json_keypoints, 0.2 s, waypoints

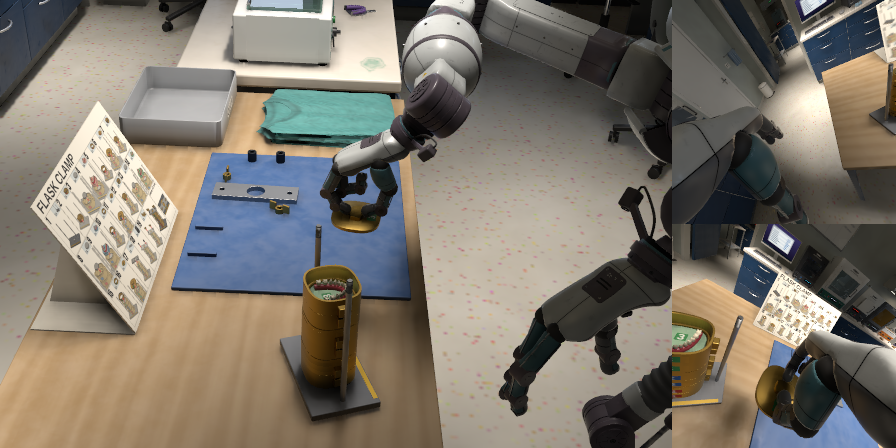R 700 -41 215, 4 -1 -100, 97 -23 4, 7, tips 24 38 134, 27 75 136, 9 56 78. L 476 491 322, 1 0 -100, -92 -39 -1, 119, tips 22 14 152, 30 -130 154, 6 -130 154. Base. Camera 792 1243 1019, -4 -84 -54, -100 2 4
{"right": {"points": [696.2, -40.0, 334.6, 687.1, -38.2, 214.2, 713.9, -44.4, 215.2], "thumb": [24.3, 37.6, 134.4], "index": [27.4, 74.8, 136.4], "middle": [8.5, 56.0, 78.4]}, "left": {"points": [474.9, 491.4, 441.9, 411.7, 464.4, 321.5, 539.8, 518.3, 322.4], "thumb": [21.5, 13.7, 151.9], "index": [29.9, -129.6, 153.6], "middle": [5.8, -130.1, 154.5]}, "base": [0.0, 0.0, 0.000]}

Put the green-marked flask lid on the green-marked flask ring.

{"right": {"points": [688.5, 13.7, 345.6, 683.2, 15.0, 225.3, 703.0, 12.7, 226.1], "thumb": [26.3, 53.9, 126.3], "index": [29.8, 59.0, 127.5], "middle": [8.5, 56.1, 78.3]}, "left": {"points": [474.5, 491.6, 441.9, 411.4, 464.4, 321.5, 539.6, 518.3, 322.4]}, "base": [0.2, -0.1, 0.000]}
